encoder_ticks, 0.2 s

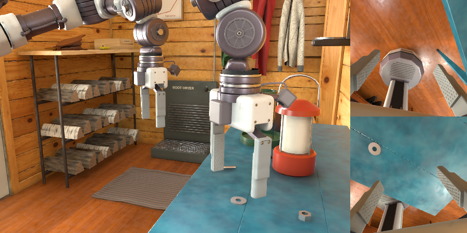R joints -53 137 45 97 -69 24 138, 514 -341 843, 0 0 -100, 0 -100 0, 104. L joints 111 11 -101 91 -83 20 169, 512 43 861, 0 0 -100, 0 -100 0, 104. Torso joints 554. Camera 220 -740 1052, 41 89 -22, 91 -42 -1
1446,3611,2557,3151,1266,2320,3620,104,3310,2176,904,3083,1100,2278,3970,104,554

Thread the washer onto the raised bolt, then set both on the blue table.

1458,3615,2557,3147,1259,2332,3617,104,3321,2175,908,3080,1093,2289,3967,104,529
